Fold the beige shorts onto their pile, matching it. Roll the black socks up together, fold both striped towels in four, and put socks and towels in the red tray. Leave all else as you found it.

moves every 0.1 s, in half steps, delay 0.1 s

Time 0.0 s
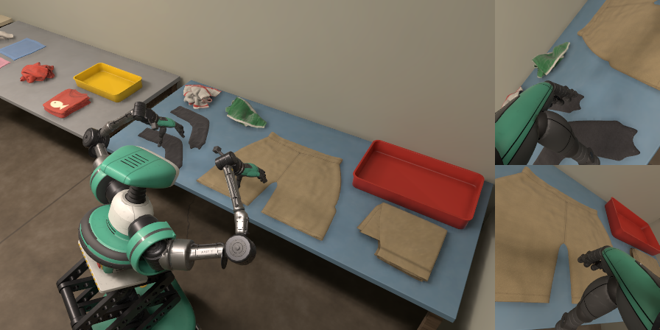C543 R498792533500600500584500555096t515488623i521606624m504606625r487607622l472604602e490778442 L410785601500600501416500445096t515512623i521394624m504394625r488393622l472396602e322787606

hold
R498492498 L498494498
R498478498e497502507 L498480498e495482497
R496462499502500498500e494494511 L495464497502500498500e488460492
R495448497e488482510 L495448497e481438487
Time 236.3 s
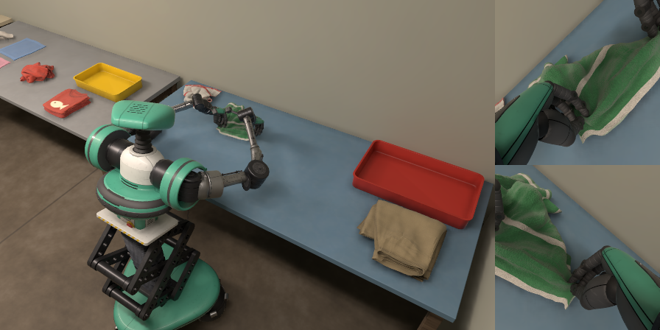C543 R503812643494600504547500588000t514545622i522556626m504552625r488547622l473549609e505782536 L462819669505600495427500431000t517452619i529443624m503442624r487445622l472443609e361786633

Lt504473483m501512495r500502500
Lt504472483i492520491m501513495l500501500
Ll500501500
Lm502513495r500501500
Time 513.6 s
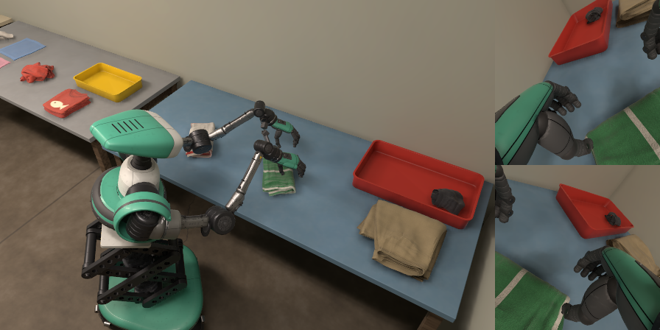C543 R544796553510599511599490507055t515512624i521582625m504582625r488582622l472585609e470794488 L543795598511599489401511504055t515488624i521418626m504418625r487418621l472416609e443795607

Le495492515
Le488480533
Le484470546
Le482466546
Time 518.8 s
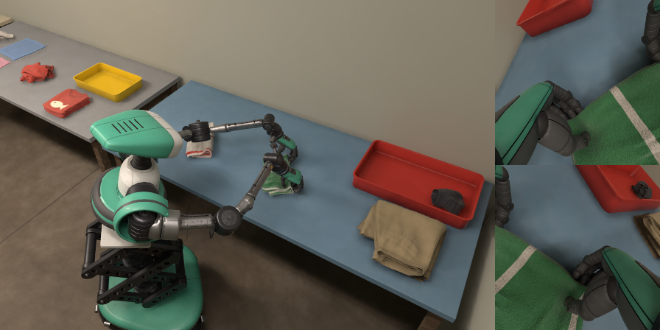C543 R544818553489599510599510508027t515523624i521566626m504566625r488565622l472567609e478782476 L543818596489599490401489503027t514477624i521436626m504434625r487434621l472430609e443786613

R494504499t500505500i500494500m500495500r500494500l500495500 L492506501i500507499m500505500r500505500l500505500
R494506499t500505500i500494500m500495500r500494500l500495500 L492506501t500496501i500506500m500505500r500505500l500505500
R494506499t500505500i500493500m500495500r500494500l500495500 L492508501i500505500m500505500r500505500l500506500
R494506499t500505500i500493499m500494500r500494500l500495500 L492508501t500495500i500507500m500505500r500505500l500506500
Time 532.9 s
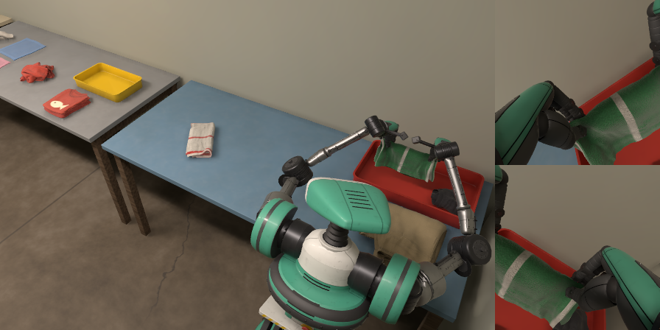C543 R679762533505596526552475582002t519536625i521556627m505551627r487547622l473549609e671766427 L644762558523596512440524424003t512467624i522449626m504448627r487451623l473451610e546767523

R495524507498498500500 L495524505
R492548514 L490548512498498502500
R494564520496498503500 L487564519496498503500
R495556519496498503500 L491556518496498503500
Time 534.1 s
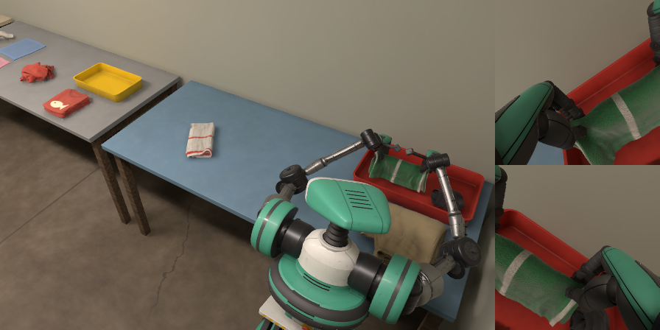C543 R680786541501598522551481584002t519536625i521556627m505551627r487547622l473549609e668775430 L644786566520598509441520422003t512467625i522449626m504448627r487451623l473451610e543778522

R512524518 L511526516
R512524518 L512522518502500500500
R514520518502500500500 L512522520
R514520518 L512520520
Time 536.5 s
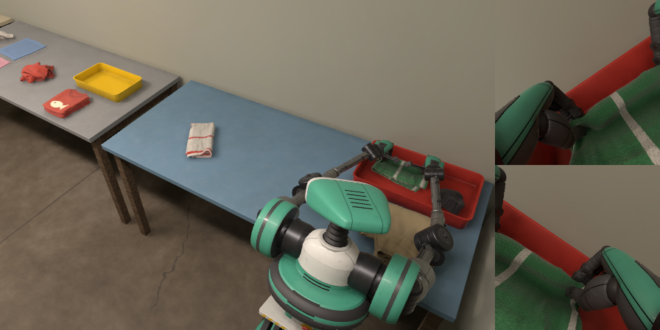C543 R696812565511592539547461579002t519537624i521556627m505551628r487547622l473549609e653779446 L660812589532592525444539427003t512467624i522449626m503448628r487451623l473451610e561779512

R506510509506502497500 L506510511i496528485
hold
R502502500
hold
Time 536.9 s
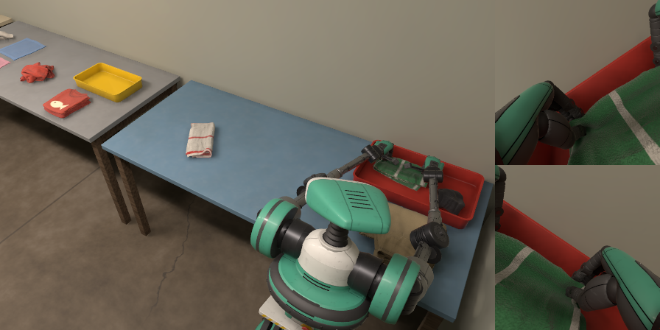C543 R697813567513590541547458578002t519537624i521557627m505552628r487547622l473549609e650779449 L662813591534590527445542428003t512466624i522449626m503448628r487451623l473451610e565776509

hold
Lt509454475
Rt502539478i497471487m500486491r500502500l499502500 L500500500502500500500t508458478i497524488m503515491r500500499l499498500
R500498502t499519491i499489495m499500496r499512501l498510501 Lt505478491i499504498m502501496r500492500l497488501
R500498502502500498500t496494499i500508499m498513499r499521501l499521501 L500500502502500498500t504503499i500487500m501487499r500482500l498482501
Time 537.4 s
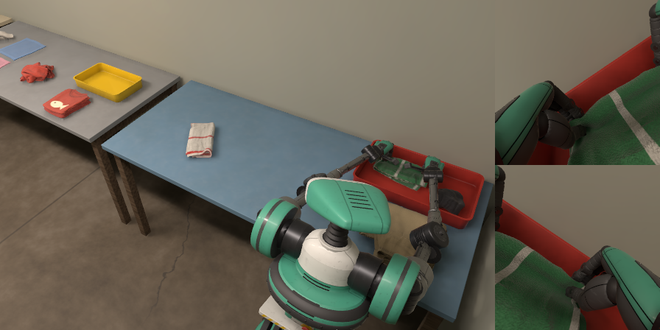C543 R697813567513590541547458578002t520537624i521557627m506552628r487547622l472549609e650779449 L662813591534590527445542428003t512466624i522448626m502448628r487451623l473451609e565776509

R501496504t495484500i499513498m499522500r500522500l501522500 L501498504502500498500t504513500i500481500m501484499r500484499l500481500
Rt495481501i500517498m499516498r501514499l501514499 L501496504t503516501i499480499m502484498r501484499
R500496502504500499500t496483500i500511498l501507499 L502494502504500497500t502515501i499488498r501491499l501493499
R500498500t497488500i500503500m499501499 Lt501511500i500497499m501496499l501495499e495498505
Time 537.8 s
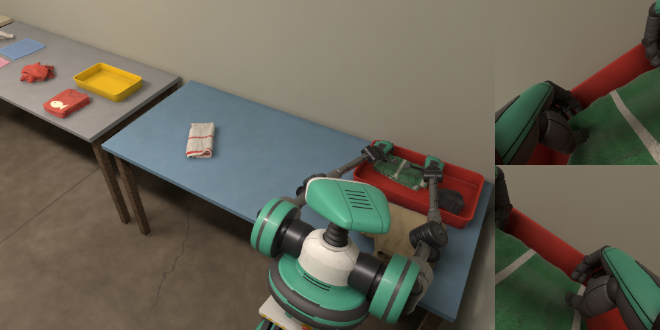C543 R698813567514590542546457577030t516526624i521570626m505572626r487571622l472572610e650778449 L662813592535590528446543428029t515474624i521429626m503431626r487432622l471430610e565776509

R502500502t498491500i500498500 L502500500i500502500r500499500
R502500502502500498500 L502498502
R502500502t499496501 L502500502502500500500m500501500
Rt500498501 Lt499502501i500501500
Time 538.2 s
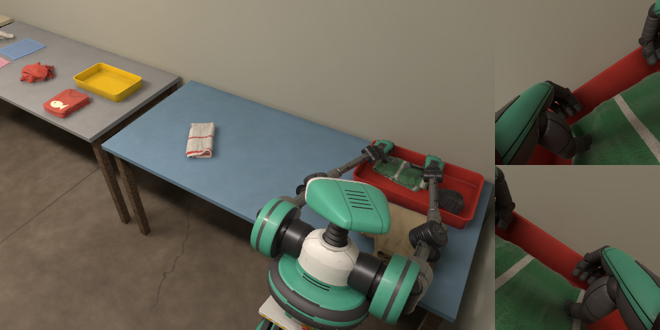C543 R698812568514589544546455576041t514517623i521573625m504573625r487573622l472575609e650778449 L662813592535589529446545429040t516482624i521427626m504427625r488427622l472425609e565775509

R503500504502500500500 L502498502502500498500t499501501e495500505
Rt500500501 L502500502502500498500t499500501e495500505
R501500504504500497500t500501500 L501500504t499499501e498498502
Rt500502500 Lt499498500
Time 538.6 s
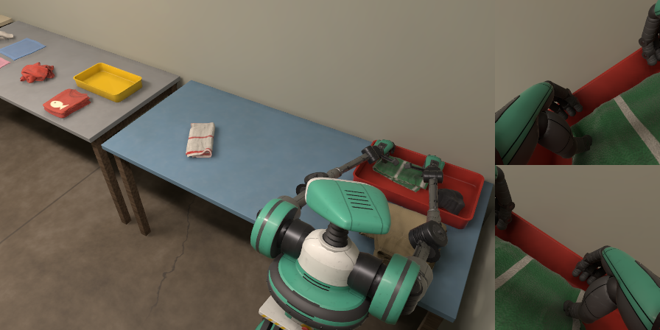C543 R698812568515588545546454576041t514517624i521572625m504573625r487573622l472575609e649778449 L662812592536588531447546429040t515483624i521428626m504428625r488427622l472425609e565775509

Rt500502500 L502500502502500500500t499498500
Rt500502500 Lt499498500
Lt500498500
Rt500501500 Lt500498500
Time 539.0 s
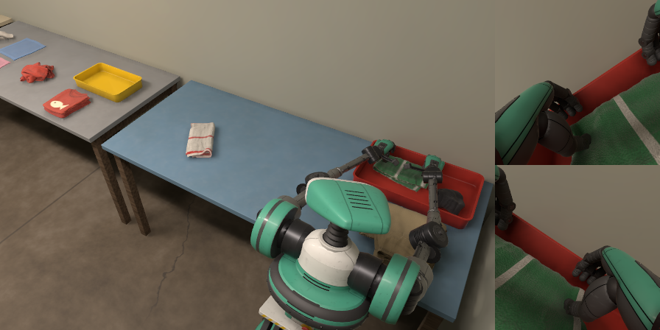C543 R698812568516588545546453575038t515520624i521572625m504573625r487573622l472575609e650779449 L663812593536588531447547430038t515480625i521428626m504428625r488427622l472425609e565775509

hold
Rt500501500
hold
Rt500501501 L498502500
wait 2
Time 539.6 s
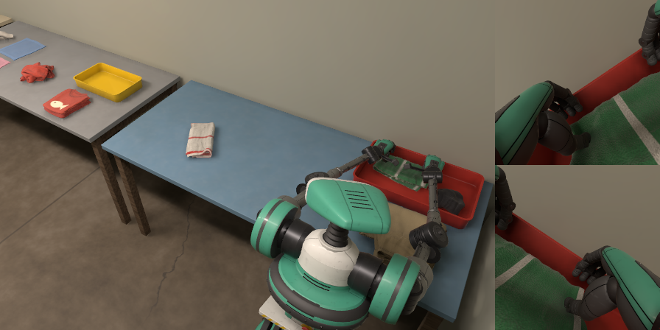C543 R698812568516588546546453575036t515522625i521572625m504573625r487573622l472575609e650779449 L662812593536588531447547430036t515478625i521428626m504428625r488427622l472425609e565775509

hold
Rt500499500
Rt500499499 L500498500
R500494500 L502494502
R502490502 L502488502
R502484502t500498500 L502484500t500501499
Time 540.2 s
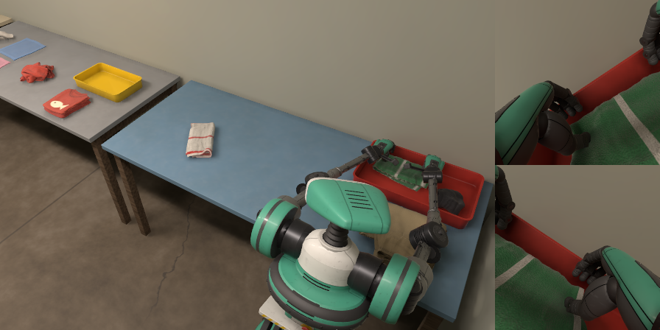C543 R698811569516588545546453575036t515522624i521572625m504573625r487573622l472575609e650779449 L663812593536588531447547430036t515478625i521428626m504428625r488427622l472425609e565775509

R500482500 L498480500
R498476500t500499500 L498480502
R500476500t500501500 L500476500t500500501
R500474500498500502500t500501500 L500476498498500500500
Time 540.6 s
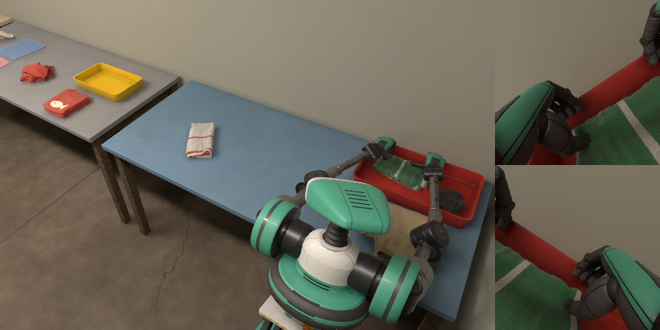C543 R698808569516588546545453575037t515521624i521572625m504573625r487573622l472575609e650778449 L663808593536588531447547430036t515479624i521428626m504428625r488427622l472425609e564774510

R500474498 L498474498
R495470497496500503500 L497472496496500503500
R495470493496500503500 L495470495496500503500
R494466489496500503500 L494466489496500503500e477482521
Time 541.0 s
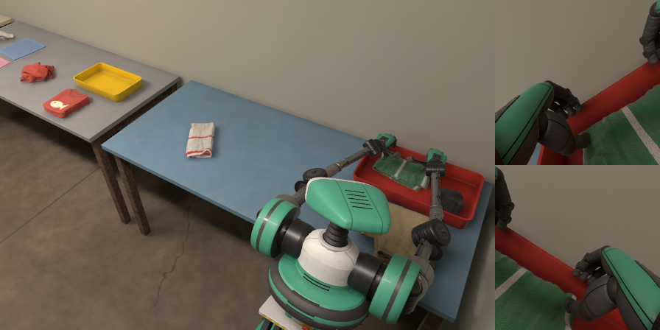C543 R698803568514589544546455576036t515521624i521572625m504573625r487573622l472575609e651776449 L662803593535589530446545429036t515479625i521428626m504428625r488427622l472425609e563772511

R493466487494500503500 L491466487494500503500
R489464484493500503500 L489466484493500505500
R486464480489500506500 L486466480489500508500
R483464473487500507500 L481466475488500510500
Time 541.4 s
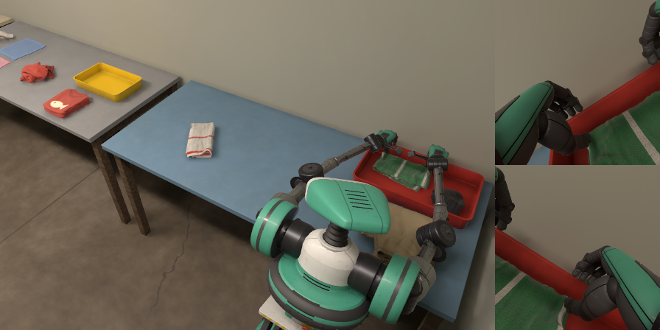C543 R696796565512591540547459578036t515521624i521572625m504573625r487573622l472575609e654774447 L661796590533591526445541427036t515479625i521428626m504428625r488427622l472425609e559769515

R478462468487498509500 L478464468488500510500
R472462459487500509500 L472462459487500509500
R471464457487500509500e529490472 L471464457487500509500
R480476469491500506500 L480476471491500506500
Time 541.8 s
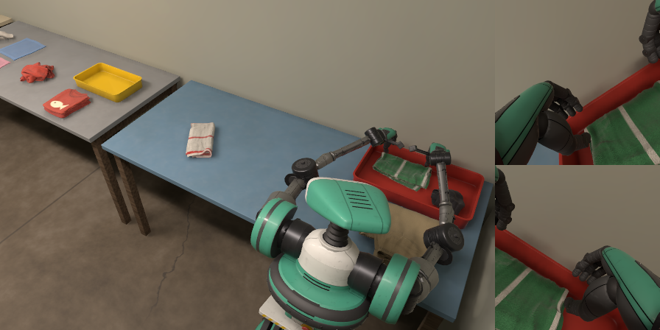C543 R691789558507594532549469581036t515521624i521572625m504573625r487573622l472575609e658773443 L656789583527594518443531424036t515479625i521428626m504428625r488427622l472425609e553766519

L491490487
hold
hold
hold
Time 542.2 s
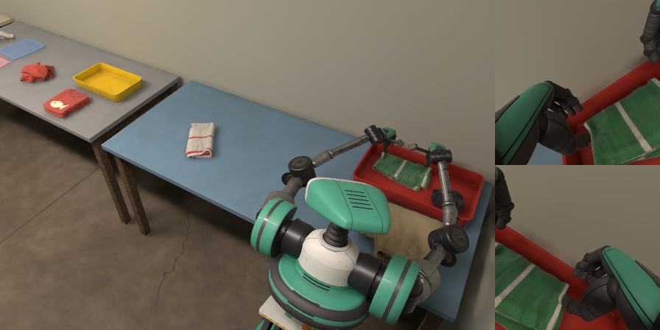C543 R690787555505595529550472582036t515521624i521572625m504573625r487573622l472575609e661771440 L654788580525595516442528423036t515479625i521428626m504428625r488427622l472425609e550765521

R471500497496504501500t500494500i500506500m500506500r500506500l500506500 L476498501498504502500t500505500i500495500m500495501r500495500l500495500
R442502497494506503500t500489500i500511500m500511500r500511500l500511500 L450500505497506505500t500510500i500490500m500489501r500490500l501492500
R422502498494508503500m500509500 L433504511495508505500t500510500i500490500m500490500r500490500l500490500
R422502498495510505500 L432506509493510505500
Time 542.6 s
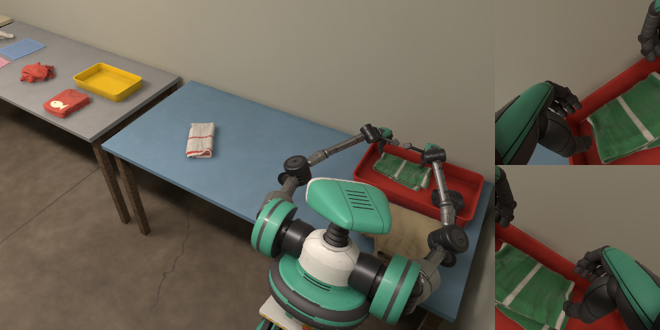C543 R683788555505596527552474581052t515514624i521580625m504581625r487581622l472583609e661772441 L648787581524596514440526425050t515485625i521421626m504420626r488420622l473419609e546766523

R426502498495510505500r500502500 L434504506493510505500r500498500e439504520
R428502497493508505500 L434502508495510505500e440502517
R426500496493508503500 L434502508495508505500e441504513
R424500496494508503500 L434504508493508505500e447506510
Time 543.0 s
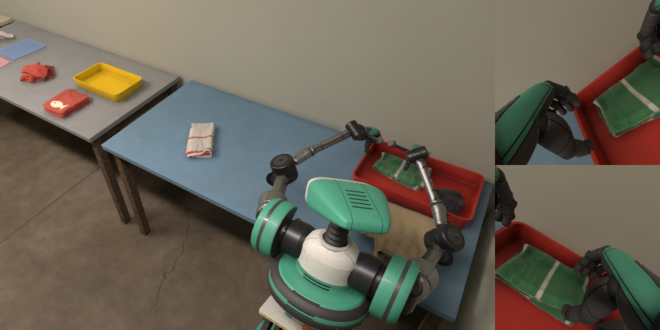C543 R668788554503597523558480579058t515510624i521583625m504583625r487584622l472585609e659773442 L634788582521597509434521428058t515489625i521417626m504417625r488416622l472414609e533767527

R426502498495510505500 L436504508493510505500
R428504497493510505500 L436502508493510505500
R426502498493508505500 L436502508495510505500
R426502496494508503500e477492521 L434502508495508505500
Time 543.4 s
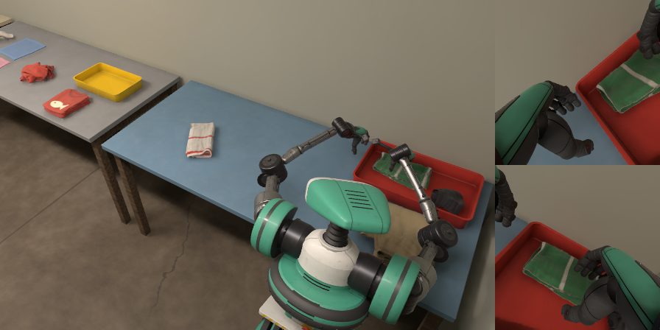C543 R653789554502598519564484575058t515510624i521583625m504583625r487584622l472585609e655774446 L621789583518598504429516432058t515490625i521417626m504417625r488416622l472414609e523769529

R426502496494508503500 L434504508495508505500
R432502497494508503500 L438502508495508505500
R455502498494506503500 L460500505496506503500
hold
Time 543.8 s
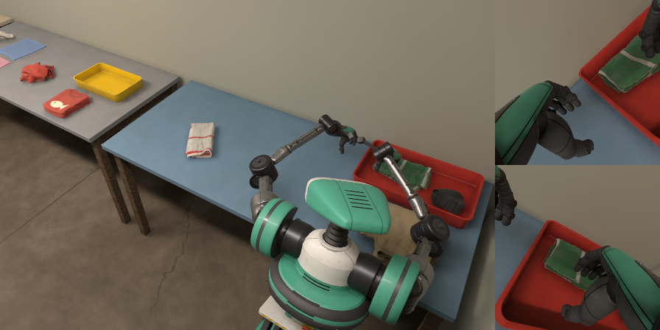C543 R639790553500599515568488572058t515510624i521583625m504583625r487584622l472585609e650773451 L609790585516599500425512435058t515490625i521417626m504417625r488416622l472414609e514770529

R500500498
hold
hold
hold
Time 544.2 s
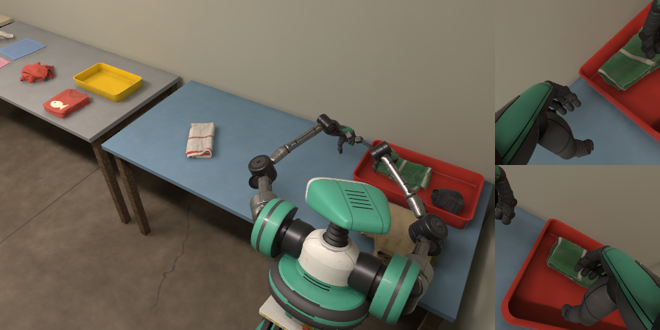C543 R638790553500599514569489572058t515510624i521583625m504583625r487584622l472585609e648772452 L608790585515599499424511436058t515490625i521417626m504417625r488416622l472414609e512770529

hold
R500498500 L500500498
hold
R498498500 L498498498
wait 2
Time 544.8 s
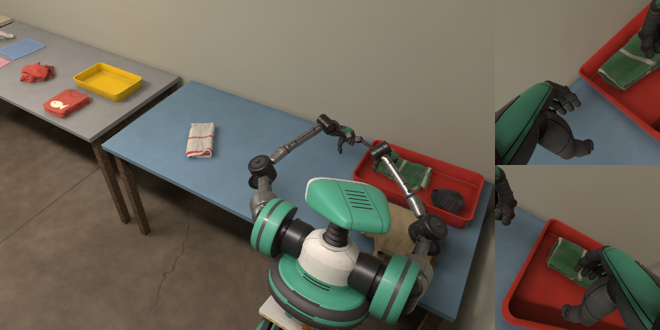C543 R638790553500599514569490572058t515510624i521583625m504583625r487584622l472585609e648772452 L608790585515599499424511436058t515490625i521417626m504417625r488416622l472414609e512770529

hold
L500500500
B499502499
B498505498
B496509497
B495511496
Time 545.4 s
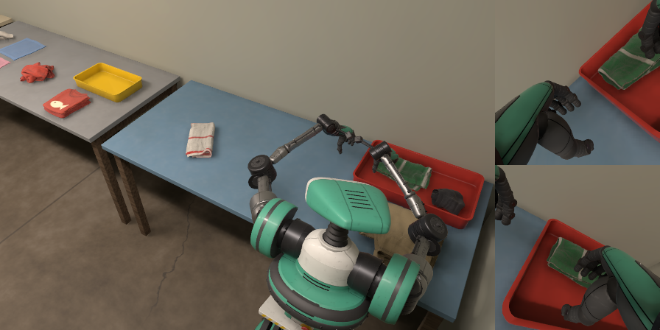C543 R638790553500599514569490571058t515510624i521583625m504583625r487584622l472585609e648772452 L608790585515599499424511436058t515490625i521417626m504417625r488416622l472414609e512770529

B494514495
B493516494
B491519493
B490522492
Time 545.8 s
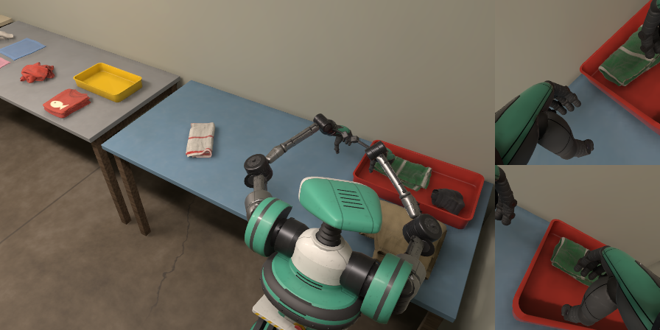C543 R634790553500599514570490571058t515510624i521583625m504583625r487584622l472585609e643772452 L604790585515599499423511437058t515490625i521417626m504417625r488416622l472414609e508770531

B489525491
B489528490
B487530489
B486532488
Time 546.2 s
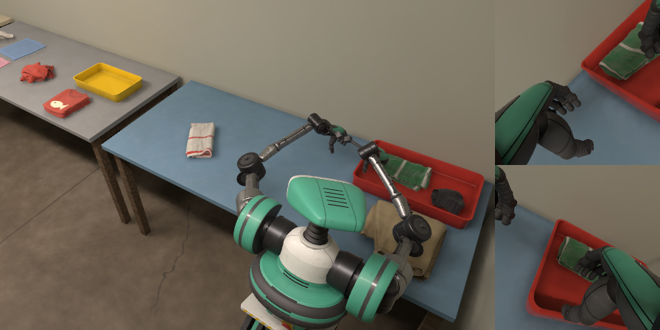C543 R627790553501599514572489569058t515510624i521583625m504583625r487584622l472585609e633772451 L598790586515599499422511439058t515490625i521417626m504417625r488416622l472414609e500770534

B485534487
B484537486
B483540485
B482542485
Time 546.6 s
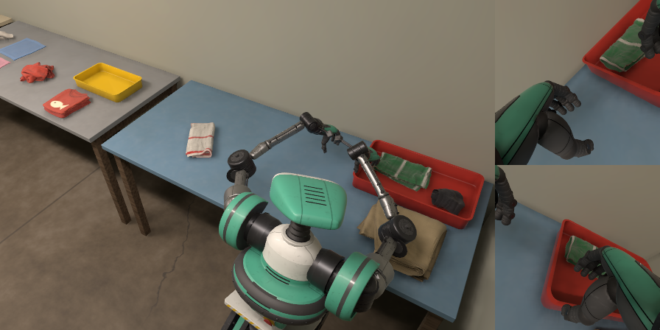C543 R618790553501599514574489566058t515510624i521583625m504583625r487584622l472585609e620772451 L590790587515599498419511442058t515490625i521417626m504417625r488416622l472414609e491770539

B481544484
B480546483
B480548482
B479549482
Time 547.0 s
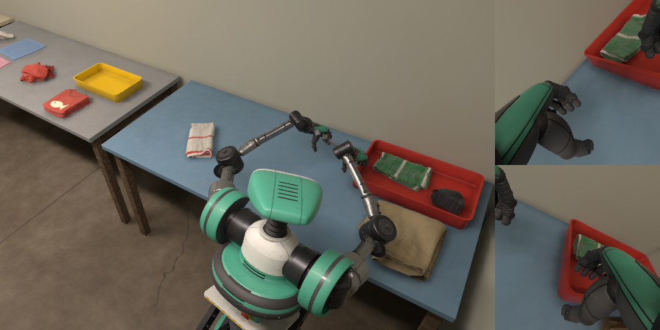C543 R606790554502599514577490563058t515510624i521583625m504583625r487584622l472585609e604772452 L580790589515599498417511445058t515490625i521417626m504417625r488416622l472414609e478770545

B478551482
B477553481
B477555480
B477556479
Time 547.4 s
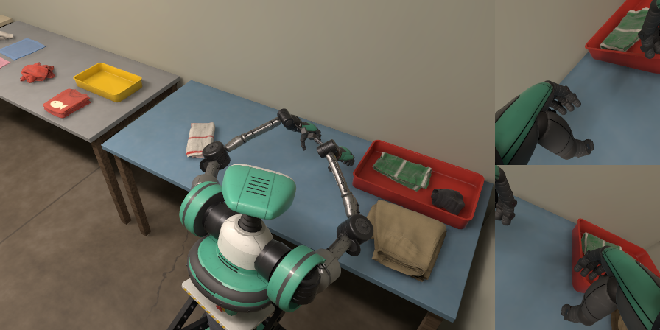C543 R592790556502599514580490559058t515510624i521583625m504583625r487584622l472585609e585772454 L568790592515599497414511450058t515490625i521417626m504417625r488416622l472414609e464770553

B476557479
B475558479
B475559478
B475560478
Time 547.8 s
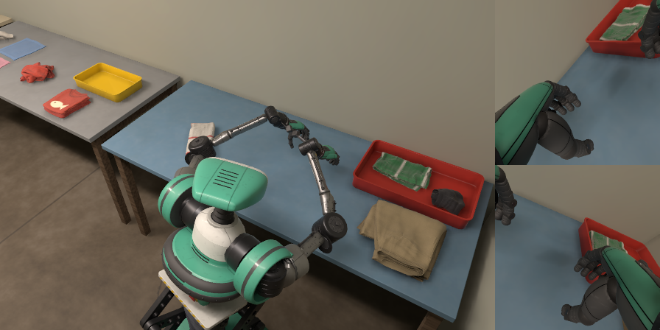C543 R576790558503599514584490554058t515510624i521583625m504583625r487584622l472585609e563772457 L555790596515599496411511455058t515490625i521417626m504417625r488416622l472414609e448770563

B475561478
B474561478
B474562477
B473562477
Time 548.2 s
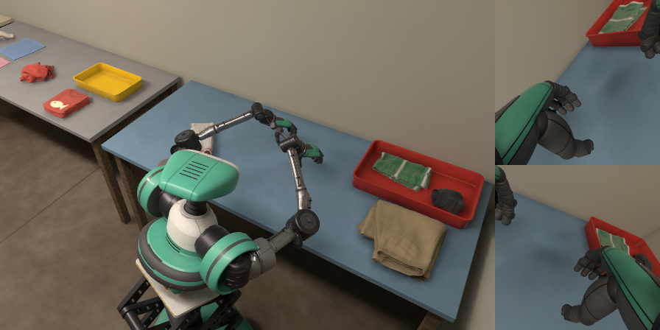C543 R560790562504599514587489549058t515510624i521583625m504583625r487584622l472585609e541772462 L541790601514599495409511460058t515490625i521417626m504417625r488416622l472414609e433770575

B473563477
B473563477
B474563477
R500500500 B474562477
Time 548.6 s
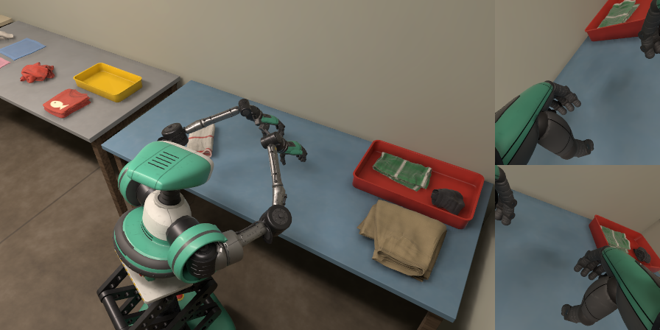C543 R543790567505599514590489543058t515510624i521583625m504583625r487584622l472585609e518772468 L527790607514599494406511466058t515490625i521417626m504417625r488416622l472414609e417770588

B474562477
B474562477
B474561478
B474560478
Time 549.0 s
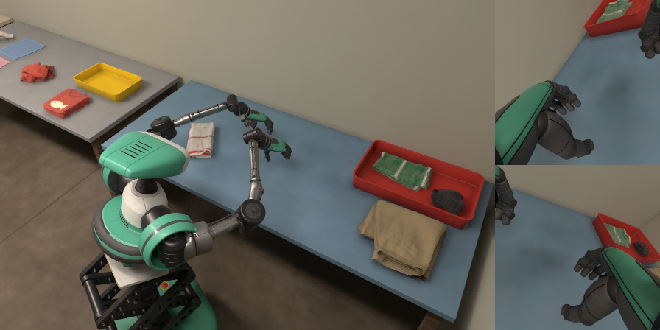C543 R528790573506599513592489537058t515510624i521583625m504583625r487584622l472585609e496772476 L513790614514599493405511473058t515490625i521417626m504417625r488416622l472414609e403770602

B475560478
B476559478
B476558479
B476556480
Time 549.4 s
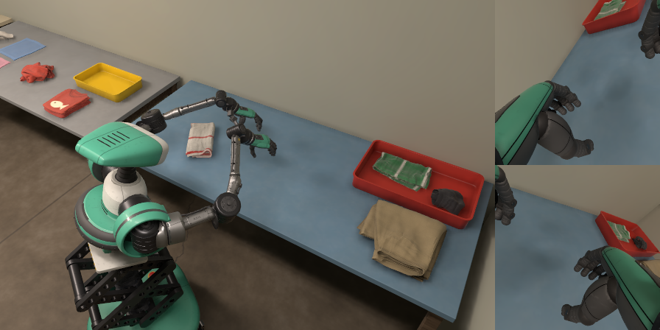C543 R512790580507599513594489531058t515510624i521583625m504583625r487584622l472585609e475772485 L501790622513599492403511478058t515490625i521417626m504417625r488416622l472414609e390770617

B476555480
B477553480
B478552480
B479551481
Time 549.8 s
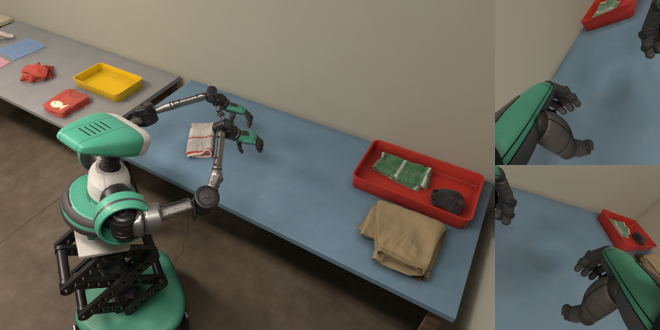C543 R499790587508599512596489526058t515510624i521583625m504583625r487584622l472585609e456772494 L489790629513599492402511484058t515490625i521417626m504417625r488416622l472414609e379770630

B479549482
B480547483
B481544484
R500498498502500500500 B482543485
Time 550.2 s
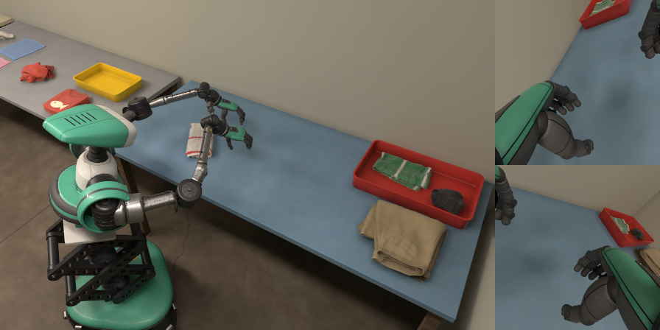C543 R487790594508599512597489521058t515510624i521583625m504583625r487584622l472585609e440772503 L480790637512599491401511489058t515490625i521417626m504417625r488416622l472414609e369770643

L502500500500500502500 B482540485
B483539486
B484536487
L500498498 B486534488
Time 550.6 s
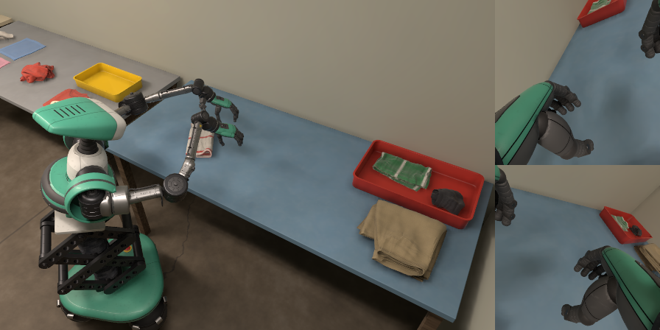C543 R478790600509599512598489517058t515510624i521583625m504583625r487584622l472585609e426772511 L472790643511599490401510493058t515490625i521417626m504417625r488416622l472414609e363770654

B487531488
B488528489
B488526490
B490523492
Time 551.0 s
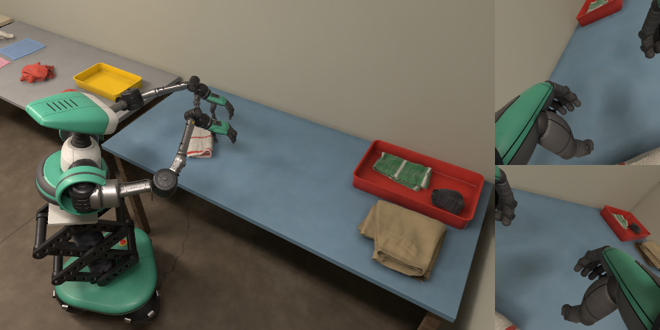C543 R471790605509599512598489514058t515510624i521583625m504583625r487584622l472585609e416772518 L467790648511599490401511496058t515490625i521417626m504417625r488416622l472414609e357770663

B491521493
B492518494
B493515494
B495512495
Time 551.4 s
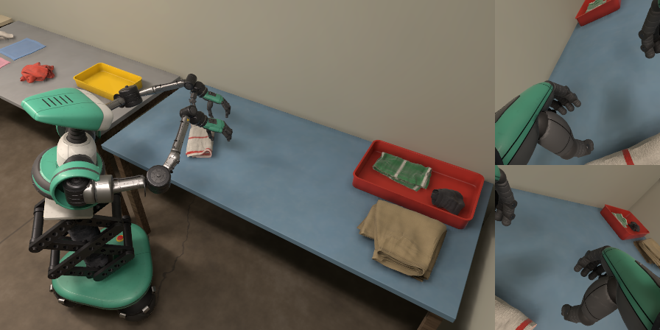C543 R466790609510599512599489512058t515510624i521583625m504583625r487584622l472585609e410772523 L463790652511599490401511499058t515490625i521417626m504417625r488416622l472414609e354770669

B496509496
B497507498
hold
B499502500
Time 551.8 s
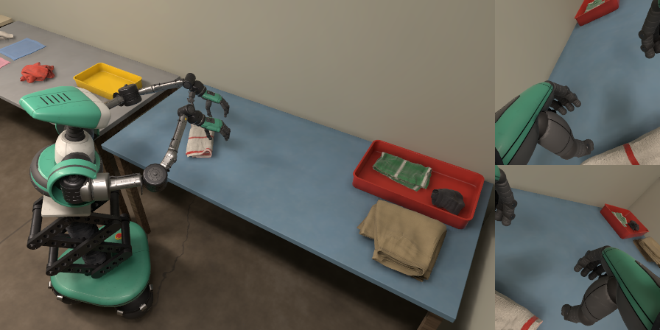C543 R464790610510599512599489510058t515510624i521583625m504583625r487584622l472585609e407772525 L461790654511599490401511500058t515490625i521417626m504417625r488416622l472414609e352770672

hold
B499502499
B499502499
B499504498
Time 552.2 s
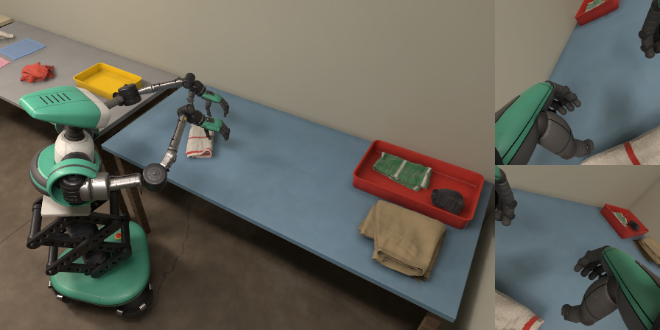C543 R463790610510599512599489510058t515510624i521583625m504583625r487584622l472585609e406772526 L461790654511599490401511500058t515490625i521417626m504417625r488416622l472414609e352770673

B498504498
B498505498
B497506498
B497507498
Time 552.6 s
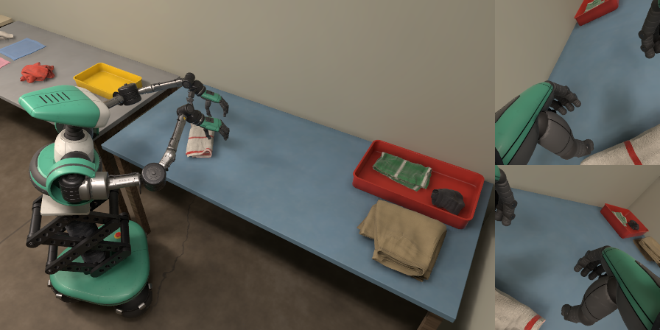C543 R462790611510599512599489510058t515510624i521583625m504583625r487584622l472585609e405772527 L460790655510599490401510500058t515490625i521417626m504417625r488416622l472414609e351770674

B496508497
B496508497
B496509496
B496509497
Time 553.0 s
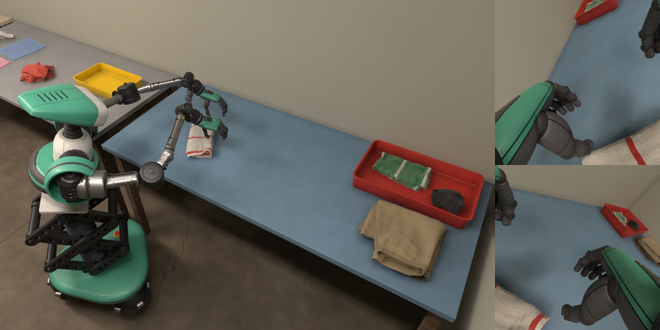C543 R461790613510599512599489509058t515510624i521583625m504583625r487584622l472585609e402772528 L459790656510599490401511501058t515490625i521417626m504417625r488416622l472414609e350770676

R500500500 B496509497
B496510497
B496510496
B495511496
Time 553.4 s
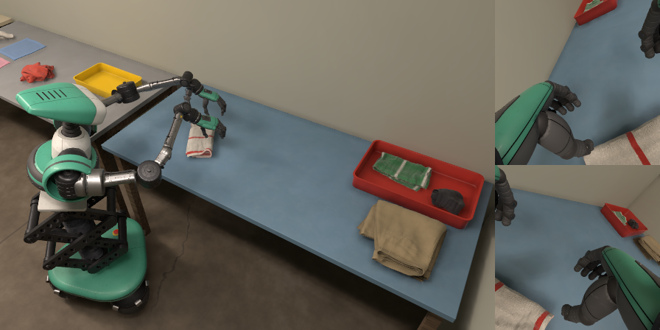C543 R459790614510599511599489508058t515510624i521583625m504583625r487584622l472585609e400772531 L457790658510599490401511502058t515490625i521417626m504417625r488416622l472414609e349770678

B495511496
B495511496
B496510496
B495510496
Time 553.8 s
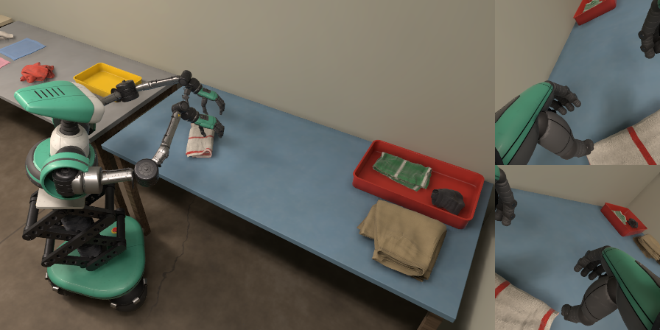C543 R456790616510599511599489507058t515510624i521583625m504583625r487584622l472585609e396772533 L455790660510599489401511503058t515490625i521417626m504417625r488416622l472414609e347770682

B495511496
B495510496
B496510496
B496509497
